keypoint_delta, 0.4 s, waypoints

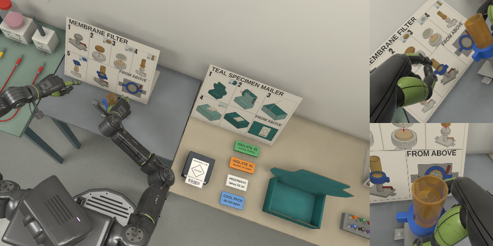R -146 1360 533, -37 86 35, 71 1 70, 75, tips 16 -1 124, 25 89 126, 7 89 126, -10 43 57, -22 41 51. L -341 1295 563, 28 93 24, -70 37 -61, 0, tips 33 -78 94, 29 -110 121, 6 -40 64, -10 -37 59, -22 -37 55. Base. Camera 1453, 12 94 32, 99 -13 0

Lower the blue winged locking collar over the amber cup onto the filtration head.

R500499501496499496503499503t499500500i499505500m499505499r500498507l500499506 L507505494500501500500501499t500500500i500500500m500500500r500500501l500500500 B500500500
